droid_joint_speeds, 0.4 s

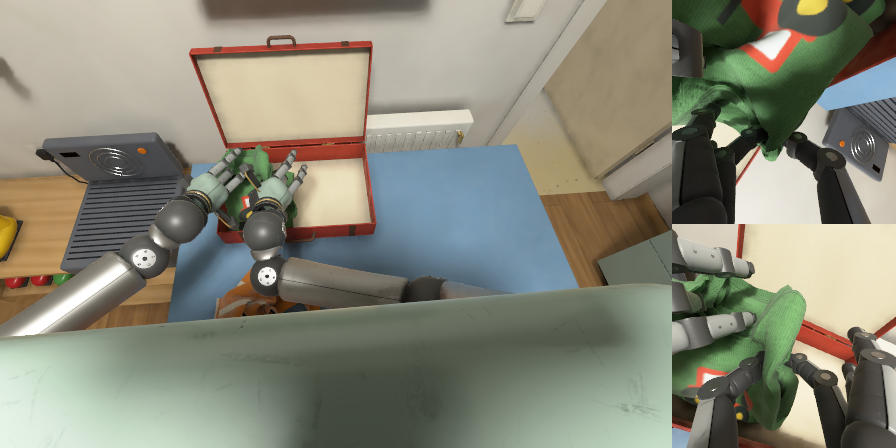R joints 20 -5 -76 83 70 -48 68, 553 117 188, 87 4 -50, 26 -88 39, 6, tips 0 -25 144, 23 78 145, 0 -1 146, -23 77 145. L joints 4 51 -41 119 11 -52 -5, 559 248 188, 80 -1 -60, -32 84 -44, 3, tips 0 1 143, 23 -78 145, 0 -20 146, -23 -86 142. Torso joints 819. Base. Head -5 64. Camera 116 -3 804, 44 -4 -90, -8 -100 0

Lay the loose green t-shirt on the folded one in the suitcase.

[-0.04, -0.01, 0.04, -0.18, -0.20, 0.11, 0.22, 1.00, 0.000, 0.000, 0.000, 0.000, 0.000, 0.000, 0.000, 0.000, 0.000, 0.000, 0.000, 0.000, 0.01, -0.08, -0.07, -0.18, 0.10, 0.14, -0.09, 1.00, 0.000, 0.000, 0.000, 0.000, 0.000, 0.000, 0.000, 0.000, 0.000, 0.000, 0.000, 0.000, 0.000, 0.000, 0.000, 0.000, 0.00, 0.00]
